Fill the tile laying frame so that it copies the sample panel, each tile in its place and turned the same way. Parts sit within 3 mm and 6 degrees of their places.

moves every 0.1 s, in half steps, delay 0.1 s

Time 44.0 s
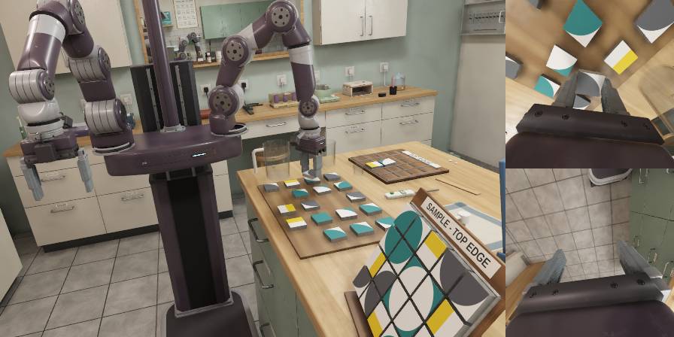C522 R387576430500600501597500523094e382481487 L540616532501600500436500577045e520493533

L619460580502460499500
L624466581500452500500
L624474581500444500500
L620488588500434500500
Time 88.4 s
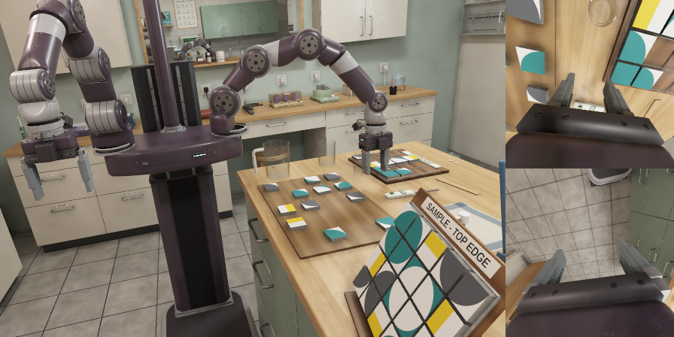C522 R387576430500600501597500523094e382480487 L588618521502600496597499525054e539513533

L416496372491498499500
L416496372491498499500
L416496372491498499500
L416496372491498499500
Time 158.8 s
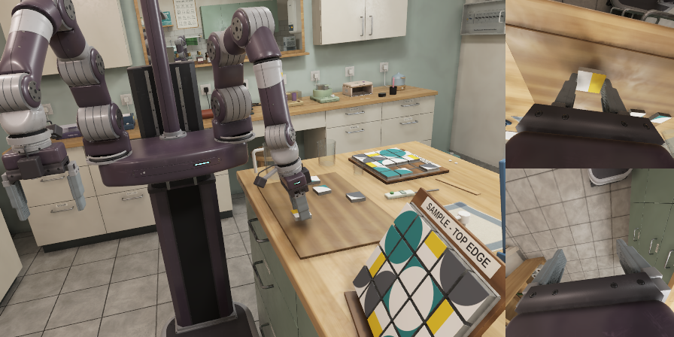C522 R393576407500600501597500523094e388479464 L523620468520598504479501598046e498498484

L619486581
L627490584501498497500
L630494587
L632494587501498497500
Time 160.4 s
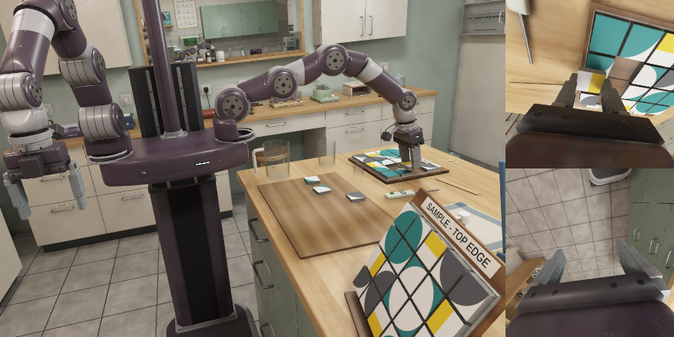C522 R393575408500600501597500523094e388479464 L625619536519598505476500597045e554525526

L529504519
L508502505499500498500
L500500500
hold
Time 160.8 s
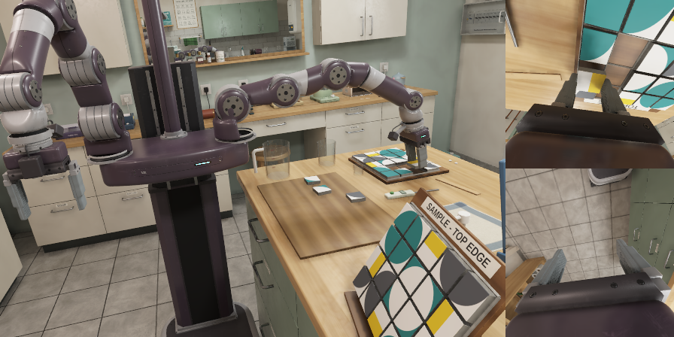C522 R393576407500600501597500523094e388479464 L631620539520598505476500597045e556536529

L498500501
hold
hold
hold
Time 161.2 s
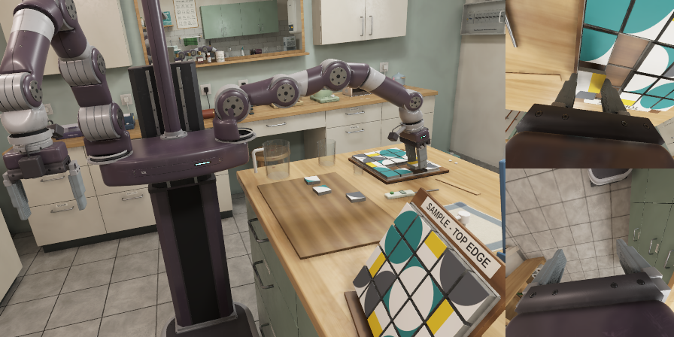C522 R393576407500600501597500523094e388479464 L631620539520598505476500597045e556537529

hold
hold
L496496500
L495496498
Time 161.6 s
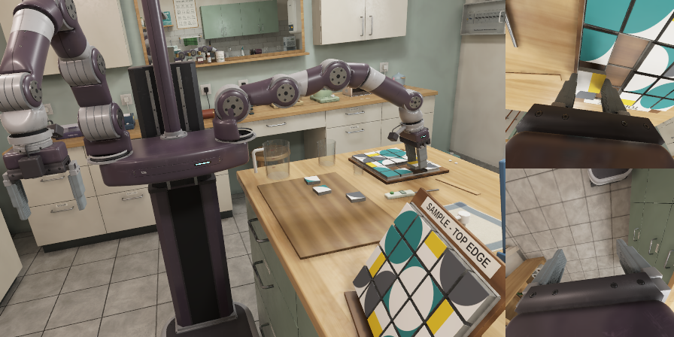C522 R393576407500600501597500523094e388479464 L631620539520598505476500597045e556537529

hold
hold
hold
L496510501
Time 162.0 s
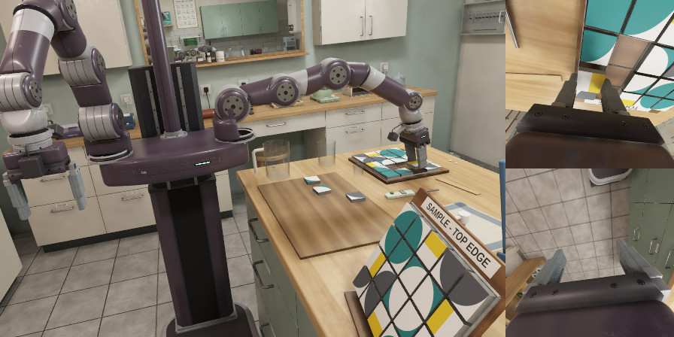C522 R393576407500600501597500523094e388479464 L631620539520598505476500597045e556536529

L496522500
L496522500
L498510501500500500510
L498502501500500500509
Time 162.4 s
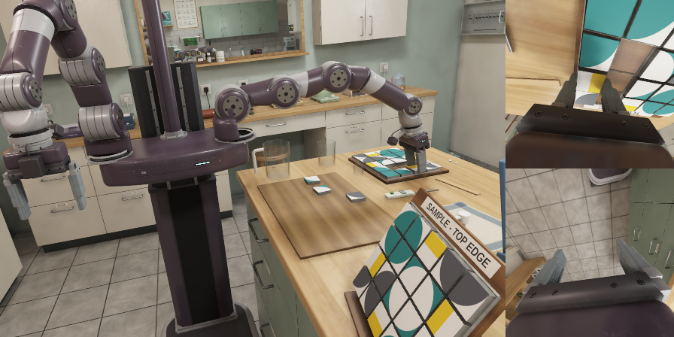C522 R393576407500600501597500523094e388479464 L630624539520598505476500597045e556538529

hold
hold
L496496501
L496484501
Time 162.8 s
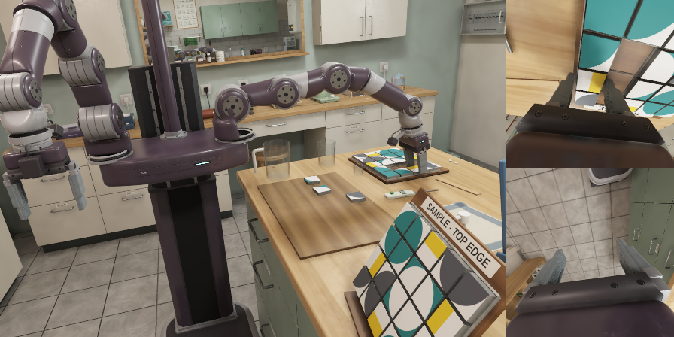C522 R393576407500600501597500523094e388479464 L630624539520598505476500597055e556539529

L493472498
L476466494
L450470487499502503500
L409476475500502504500
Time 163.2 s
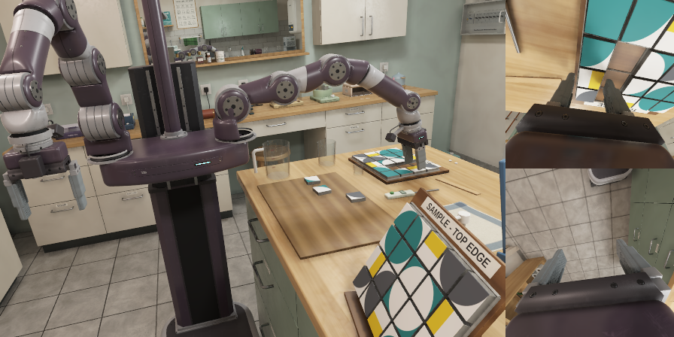C522 R393576407500600501597500523094e388479464 L629620538520598505476500597054e555533529

L372484468498504507500
L346490467499504509500
L335494473497504510500
L331496483497504510500
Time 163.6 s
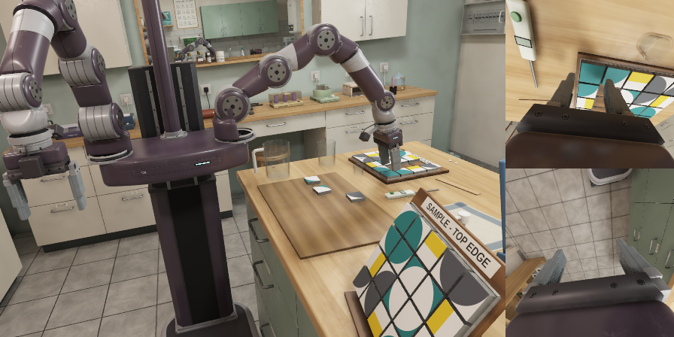C522 R393576407500600501597500523094e388479464 L601617532517599504479500598054e547511526

L331498496498504511500
L332502509498506511500
L340506519498506511500
L370508520
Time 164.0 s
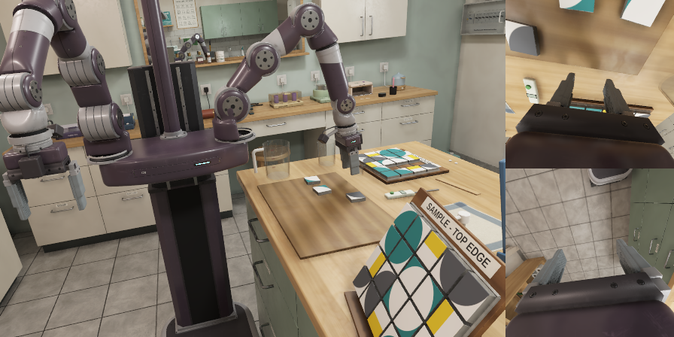C522 R393576407500600501597500523094e388479464 L567618531511599502482500598054e537497527

L407508519498502507500
Re500498500 L427508517498502507500e473502519
L434510517
L437514515498502505500
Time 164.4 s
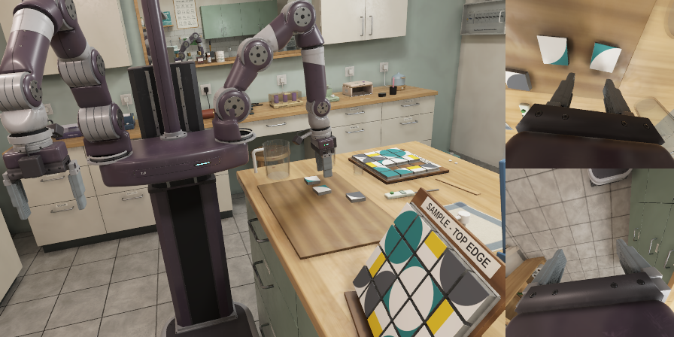C522 R393576408500600501597500523094e388479464 L548620535507600502484500599054e531494531

L446514514
L467510508
L486506503e439514487
L496502501
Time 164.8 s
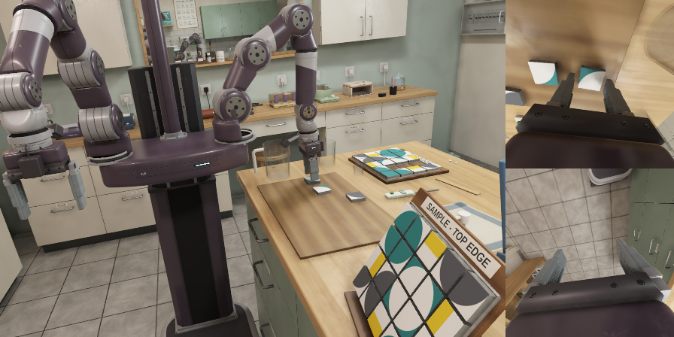C522 R393575408500600501597500523094e388479464 L539622537506600500485501599054e530496535

Le440512482
Le439510481
Le437508481
Le437508481
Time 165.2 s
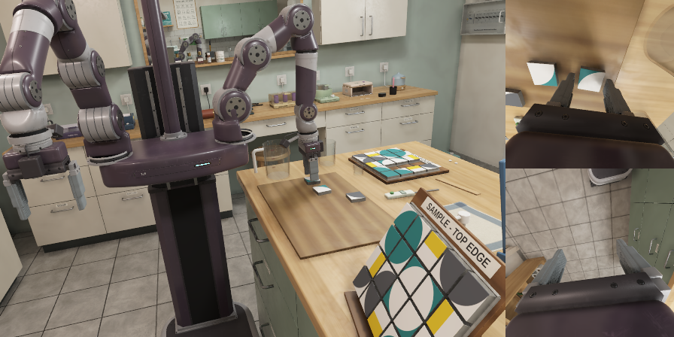C522 R393576407500600501597500523094e388479464 L539623537505600501485500599054e530496535

Le437508481
L500498500e439508481
Le439510481
Le439510481
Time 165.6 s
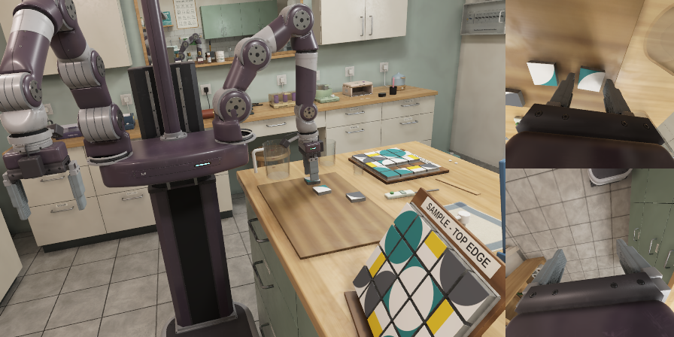C522 R393576408500600501597500523094e388479464 L539623537505600501485500599054e530496535

Le439510481
Le439510481
Le439510481
hold
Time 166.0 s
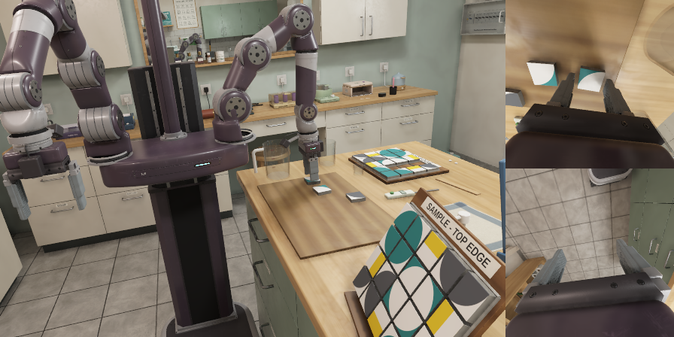C522 R393576408500600501597500523094e388479464 L539623537505600501485500599054e530496535

hold
L501510504
L500520506
L500516504
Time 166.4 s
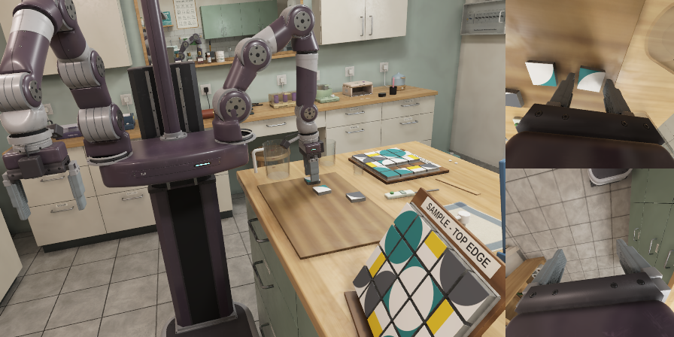C522 R393576407500600501597500523094e388479464 L539624537505600501485500599054e531497535

L500506500500500500484
hold
hold
hold
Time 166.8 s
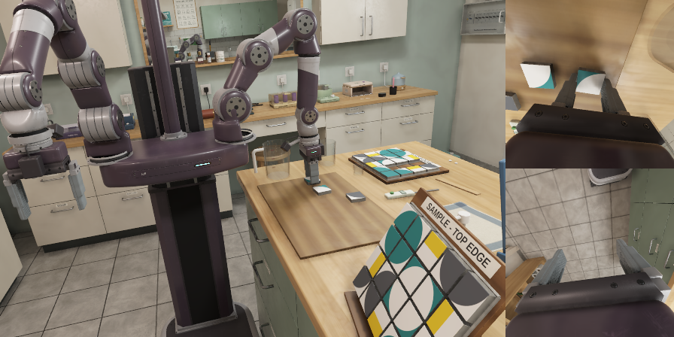C522 R393575408500600501597500523094e388479464 L539626537505600500485500599045e533499536

hold
L498486501500500500504
L502474499
L519468493
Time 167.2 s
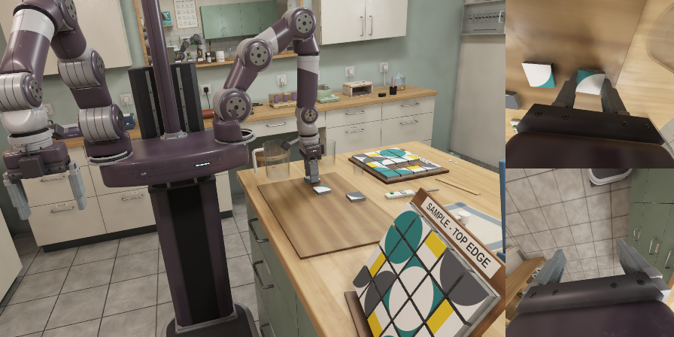C522 R393575408500600501597500523094e388479464 L539624537505600500485500599045e532498536

L535468486
Re500502500 L541476484500498500500e514482482
L536490488
L534498487
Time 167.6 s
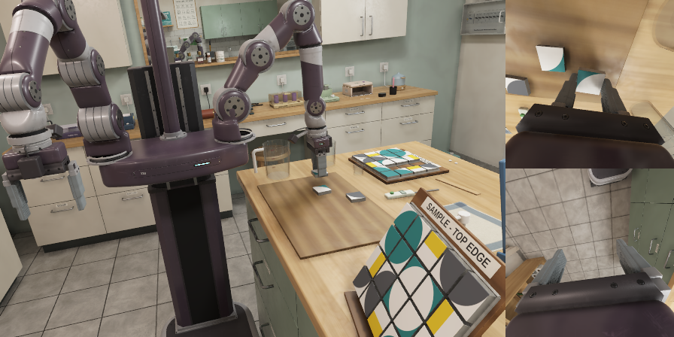C522 R393576407500600501597500523094e388479464 L546619535505600501484500599045e531493532

L534496487
L534492487
L532494488497498499500
L534494487
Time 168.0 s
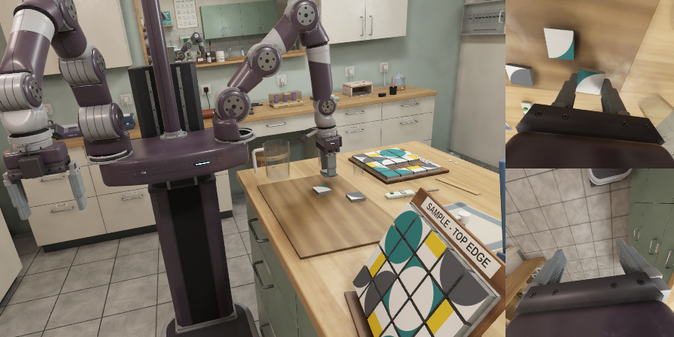C522 R393576407500600501597500523094e388479464 L554618532505600501484500599045e534493529

L563494486
L605492483500498500500
L630494493500496500500
L636496508499494498500
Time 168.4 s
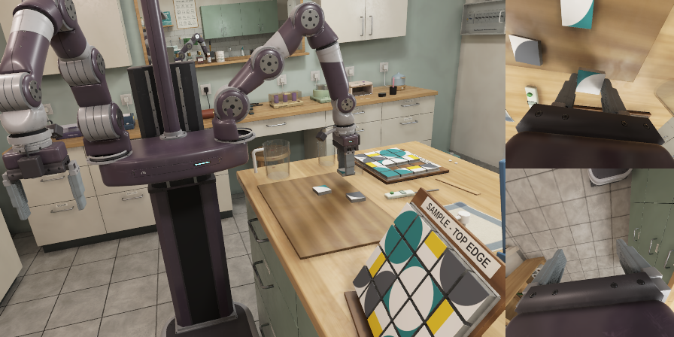C522 R393576408500600501597500523094e388479464 L567617530504600501482500598045e537496526

L634498530
L629500551500496496500
L618504566500496496500
L607506572501494497500
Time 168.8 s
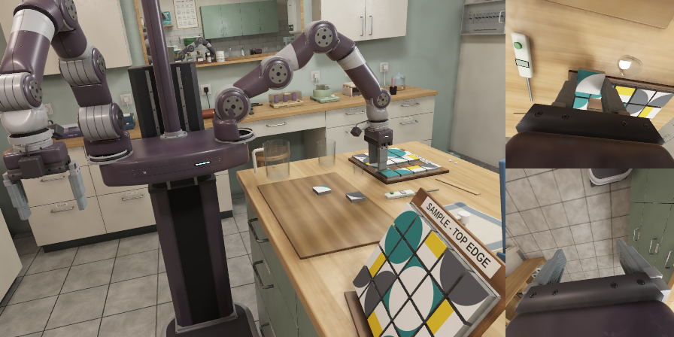C522 R393576407500600501597500523094e388479464 L598617536504600501479500598045e546509528

L582508563
L557510547
L530508527
L511502513
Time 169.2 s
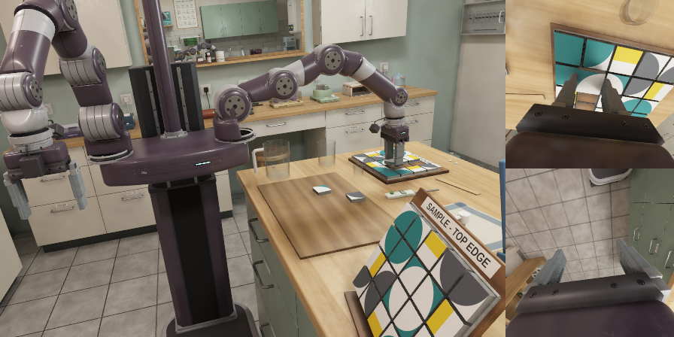C522 R393575408500600501597500523094e388479464 L614619547504600501477500597045e552526534

L501500504
L499500503
hold
hold
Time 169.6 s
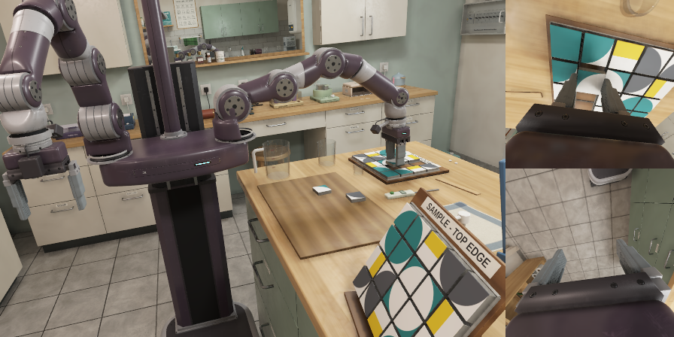C522 R393576407500600501597500523094e388479464 L615620548505600501477500597045e553528535

hold
hold
hold
hold
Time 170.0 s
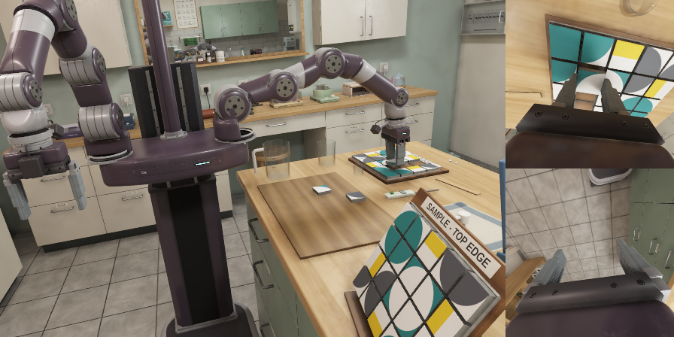C522 R393576408500600501597500523094e388479464 L615620548505600501477500597045e553528535

L496496500
hold
hold
hold
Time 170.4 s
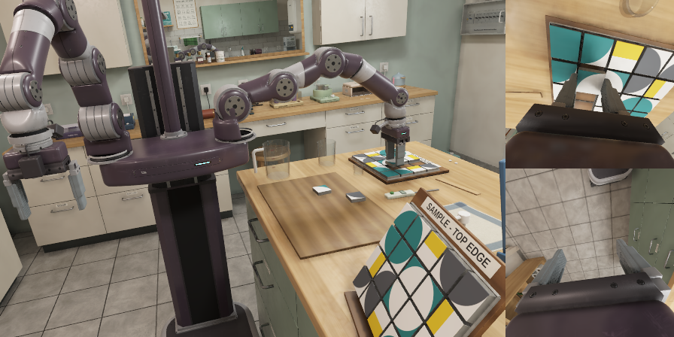C522 R393576408500600501597500523094e388479464 L615620548505600501477500597045e553528535

L498508501
L496518501
L496516501
L498508501499500498510
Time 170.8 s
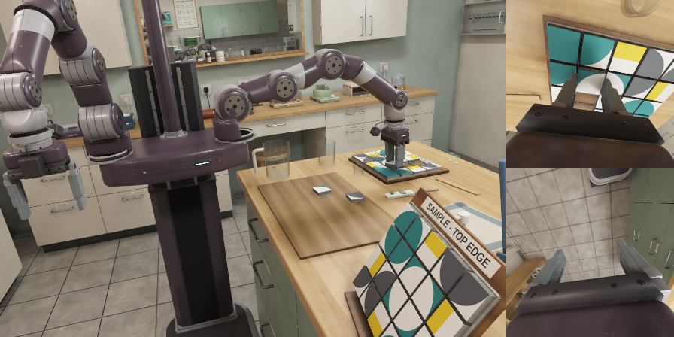C522 R393576407500600501597500523094e388479464 L614622548505600501477500597045e553529535

L498502501499500498509
hold
hold
L497494499
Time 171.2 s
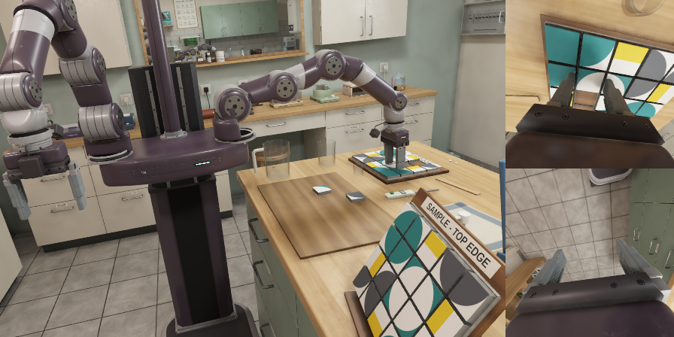C522 R393576408500600501597500523094e388479464 L614623548505600501477500597054e553530536

L497484499500498500500
L495472498500496500500
L483472489500488500500
L465478475501476497500
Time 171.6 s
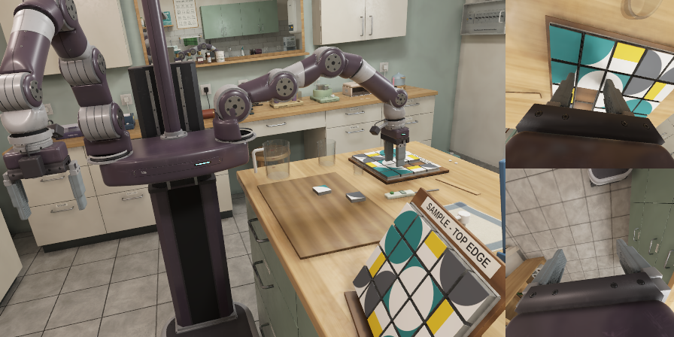C522 R393576408500600501597500523094e388479464 L614620548506600501474500597054e553528535

L435486454503456497500
L409490436502438495500
L391492428504426494500
L381494430505420496500
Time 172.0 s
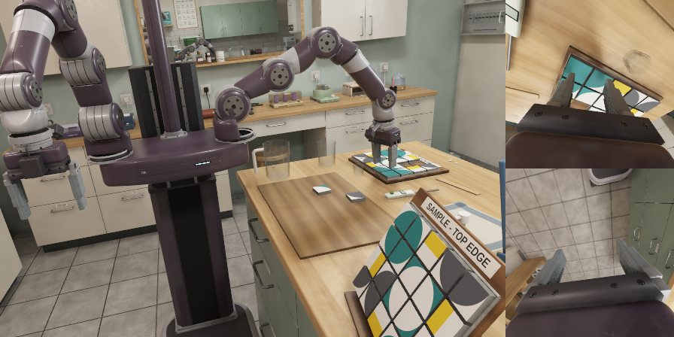C522 R393576408500600501597500523094e388479464 L600618537508600505442500582054e548513530

L374496435505418496500
L371498442506416498500
L368500452506416500500
L365504460508418499500
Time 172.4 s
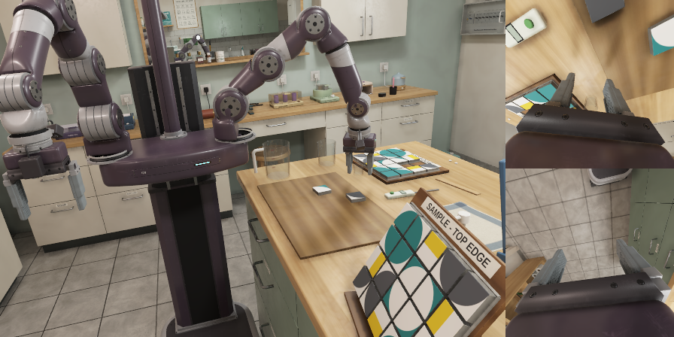C522 R393576407500600501597500523094e388479464 L577617525507599513409501542054e540500519

L368510469507424502500
L382514477507432502500
L409516486505450502500
Re500498500 L439516491503466503500e488512485
